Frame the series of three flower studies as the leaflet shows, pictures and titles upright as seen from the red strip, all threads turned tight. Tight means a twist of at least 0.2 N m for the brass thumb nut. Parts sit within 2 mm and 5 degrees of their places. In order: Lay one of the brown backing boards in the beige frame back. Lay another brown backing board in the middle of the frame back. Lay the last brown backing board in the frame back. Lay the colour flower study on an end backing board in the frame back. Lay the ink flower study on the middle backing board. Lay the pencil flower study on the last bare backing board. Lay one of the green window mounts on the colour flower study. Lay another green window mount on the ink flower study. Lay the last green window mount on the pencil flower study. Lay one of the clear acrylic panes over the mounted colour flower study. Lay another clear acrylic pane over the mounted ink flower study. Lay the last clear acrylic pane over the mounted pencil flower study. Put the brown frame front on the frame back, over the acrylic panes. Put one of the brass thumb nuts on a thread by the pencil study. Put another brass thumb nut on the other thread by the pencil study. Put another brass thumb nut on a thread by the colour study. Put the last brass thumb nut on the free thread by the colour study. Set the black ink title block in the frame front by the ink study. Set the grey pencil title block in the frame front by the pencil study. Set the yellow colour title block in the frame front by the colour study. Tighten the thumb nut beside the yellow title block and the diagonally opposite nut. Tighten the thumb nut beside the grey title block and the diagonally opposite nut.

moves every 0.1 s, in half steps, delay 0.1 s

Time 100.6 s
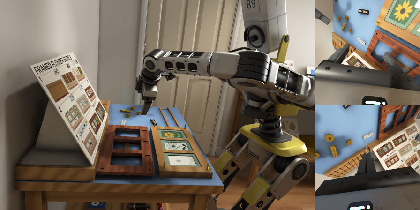C516 R484565518456572446522451416002e551529605 L488563470482581556522559422098e561515404

R550488403469494493500e473482481 L463496543520494504500
R545490415475494493500e470482478 L474512539511496503500
R532492440482496495500 L485514528
R515496472 L495510512502500499500
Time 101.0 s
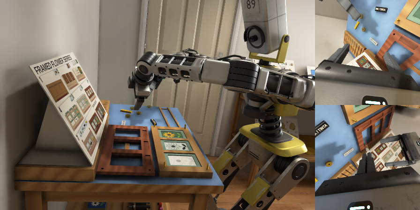C516 R494563498463561429522432430002e546525601 L481562479477571566522570432098e557521410

hold
hold
hold
hold
hold
